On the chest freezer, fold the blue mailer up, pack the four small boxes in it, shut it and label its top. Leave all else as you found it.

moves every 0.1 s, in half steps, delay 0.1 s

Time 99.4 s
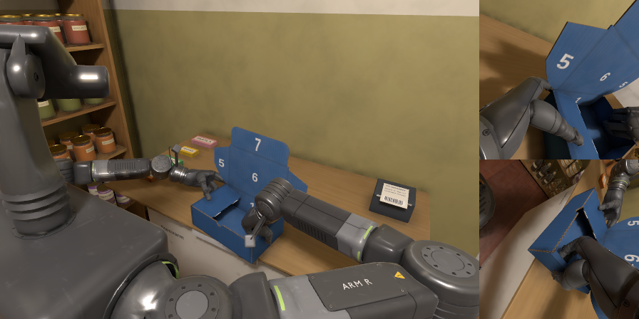C529 R517644388538591513425523562005t515537623i523557624m506556622r490543557l478542551e567585309 L485637433566536434433490427096t528515621i523402626m506394625r491460566l479461560e363612420

R504498502487496536500t501512496i500497499m500501500 Li501502500
R504500502487496536500t501511497
R504508502487496536500t501510497
R507516503488496533500i499497499m500502501e499518498
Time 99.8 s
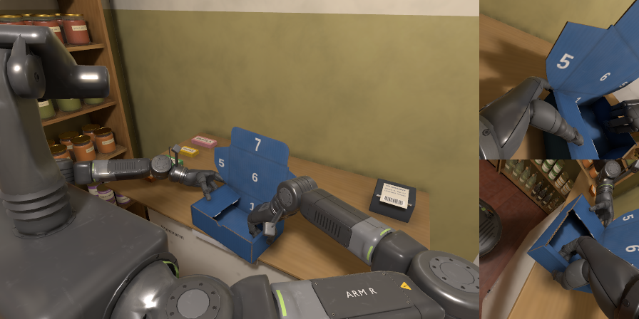C529 R517643388516599505420510559006t515536623i524558624m506557622r490544556l478542551e567586306 L485637433566536434433490427096t528515621i523403626m506394625r491460566l479461560e363612420

R506520501490498522500i499498499
Ri499497499 Li500502501
Li500503501
R507520500 Li500504501
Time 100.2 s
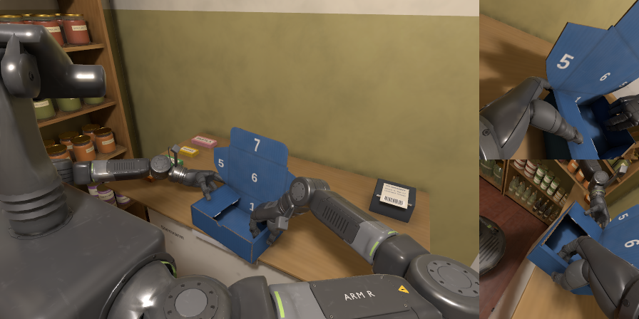C529 R517643388503600501417501556010t514533624i523558624m506559623r490544554l478542551e567588306 L484637433566536434432490427096t528513622i523402626m506394625r491460566l479461560e363612420

hold
R507522500t502511497i500498500m500502501
R507526500t502510498i500499500
R507528500t502509498m500502501
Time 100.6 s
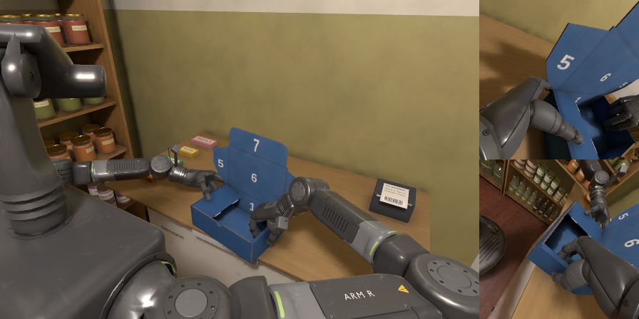C529 R517643388503600501417502556011t514533624i523558625m506560623r490544554l478542551e567588306 L484637433566536434432490427096t528513622i523403626m506394625r491460566l479461560e363612420

Rt502508498m500502501
Ri500500499r499499502
Rt501508498r499499503
Rl500499501
Rt501508498i500500501r500499504 Lt487495501
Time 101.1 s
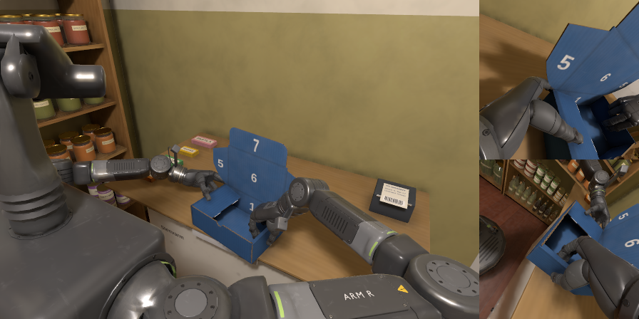C529 R517643388503600502417502556014t514531625i523558624m506562624r490543553l478542551e567588306 L484637433566536434432490427096t528513622i523403626m506394625r491460566l479461560e363612420

Rm500501500r500500504
R509526499t501505499i500502501r500499504l501500502 Lt488495501
R509528499t501500499i500505500m500503500r500498509l501500503 Lt489496501
Rt501497500i501507501m500503501r500497512l501498507
Rt500497500r500498513 Lt490497500i500503501
